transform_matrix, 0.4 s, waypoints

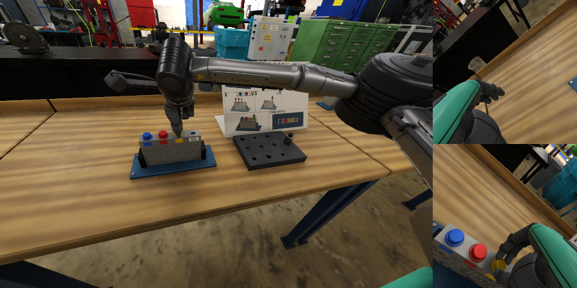R 561 -19 129, 0 -1 -100, 100 -2 0, 12, tips 15 33 124, 24 59 125, 6 60 125, -10 43 56, -22 42 51. L 482 303 299, 0 0 -100, -100 0 0, 96, tips 15 12 123, 21 -106 124, 4 -106 125, -13 -107 122, -28 -104 102. Base. Head -15 28. Camera 180 -24 384, 74 -23 -64, -25 -97 5
right matrix: 0.017 1.000 -0.001 0.561 1.000 -0.017 -0.014 -0.019 -0.014 0.000 -1.000 0.129; gripper: 0.012; thumb: 0.015 0.033 0.124; index: 0.024 0.059 0.125; middle: 0.006 0.060 0.125; ring: -0.010 0.043 0.056; little: -0.022 0.042 0.051
left matrix: 0.000 -1.000 -0.001 0.482 -1.000 0.000 0.000 0.303 0.000 0.001 -1.000 0.299; gripper: 0.096; thumb: 0.015 0.012 0.123; index: 0.021 -0.106 0.124; middle: 0.004 -0.106 0.125; ring: -0.013 -0.107 0.122; little: -0.028 -0.104 0.102
base: 0.000 0.000 0.000
head: -0.262 0.489

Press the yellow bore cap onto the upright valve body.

right matrix: 0.017 1.000 0.002 0.561 1.000 -0.017 -0.013 -0.019 -0.013 0.002 -1.000 0.133; gripper: 0.015; thumb: 0.015 0.032 0.124; index: 0.024 0.061 0.125; middle: 0.006 0.062 0.125; ring: -0.010 0.042 0.056; little: -0.021 0.041 0.051
base: 0.000 0.000 -0.001
